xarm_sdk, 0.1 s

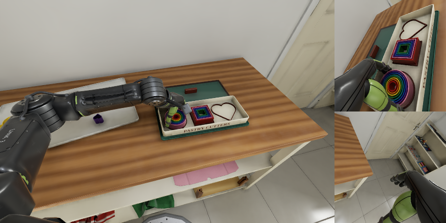R 329 -484 270, 1 0 -100, 87 -49 1, 96, tips 15 -12 123, 21 106 124, 4 106 125, -13 107 122, -28 104 102. L 499 50 36, -1 0 -100, -91 42 1, 91, tips 15 6 125, 24 -100 126, 7 -100 126, -10 -43 56, -22 -41 52. Base. Head 10 48. Camera 98 12 515, 66 12 -75, 17 -98 0
right.set_servo_cartesian([329.3, -483.7, 270.2, 179.6, -0.2, 60.9])
right.set_gripper_position(850)
right.move_thumb(14.9, -12.0, 123.1)
right.move_index(21.1, 105.7, 124.2)
right.move_middle(4.0, 106.3, 125.3)
right.move_ring(-12.5, 106.7, 121.6)
right.move_little(-28.2, 104.4, 102.2)
left.set_servo_cartesian([498.6, 50.4, 36.4, 179.5, -0.4, -115.0])
left.set_gripper_position(803)
left.move_thumb(14.8, 5.7, 124.6)
left.move_index(23.7, -99.7, 125.9)
left.move_middle(6.5, -100.3, 125.6)
left.move_ring(-9.9, -42.7, 56.4)
left.move_little(-22.1, -40.9, 51.7)
base.move(0.0, 0.0, 0.0)
head.move(9.9, 48.3)

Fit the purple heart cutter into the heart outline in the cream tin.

right.set_servo_cartesian([329.4, -483.4, 270.3, 179.5, -0.2, 60.9])
left.set_servo_cartesian([498.4, 50.4, 37.4, 179.5, -0.4, -115.0])
left.set_gripper_position(819)
left.move_thumb(14.8, 6.6, 124.7)
left.move_index(23.6, -99.8, 125.9)
left.move_middle(6.5, -101.5, 125.6)
left.move_ring(-9.9, -41.2, 61.4)
left.move_little(-21.5, -40.0, 55.9)
